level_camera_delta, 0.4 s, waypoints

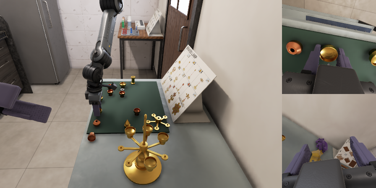R -167 167 212, 98 17 -10, 7 -79 -61, 94. L -200 562 694, 0 100 0, -6 0 100, 39. Base. Camera 597, 2 55 84, 100 -3 0

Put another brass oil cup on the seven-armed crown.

R500500500500500500500 L502489496500500500489 B500500500
